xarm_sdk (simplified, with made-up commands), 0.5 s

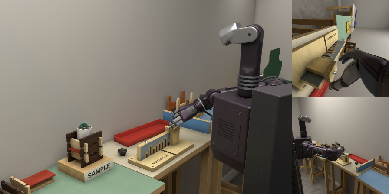R 482 -63 116, 72 26 -65, -34 94 0, 66, tips 13 0 104, 20 79 106, 5 79 105, -8 34 55, -18 32 50. Base. Camera -636 802 641, 81 -51 -28, -53 -85 1
arm.set_servo_cartesian([482.3, -62.9, 115.9, 179.8, 49.8, -160.5])
arm.set_gripper_position(700)
arm.move_thumb(12.7, -0.4, 104.5)
arm.move_index(20.2, 78.6, 105.6)
arm.move_middle(5.0, 78.6, 105.4)
arm.move_ring(-8.3, 33.7, 55.1)
arm.move_little(-18.0, 32.4, 50.1)
base.move(0.0, 0.0, 0.0)

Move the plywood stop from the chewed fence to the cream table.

arm.set_servo_cartesian([482.0, -63.4, 88.7, 179.8, 49.7, -160.5])
arm.set_gripper_position(550)
arm.move_thumb(12.8, 8.0, 104.5)
arm.move_index(20.2, 71.7, 105.6)
arm.move_middle(5.0, 70.1, 105.4)
arm.move_little(-17.5, 32.4, 49.9)
base.move(-0.1, -0.1, 0.0)
